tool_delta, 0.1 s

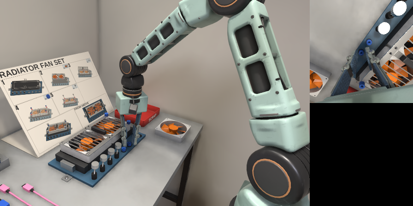R -50 469 682, 0 100 0, -91 0 -41, 25. Base. Camera 505, 4 42 91, 100 -9 0

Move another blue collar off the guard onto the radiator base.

R500500496500500500501
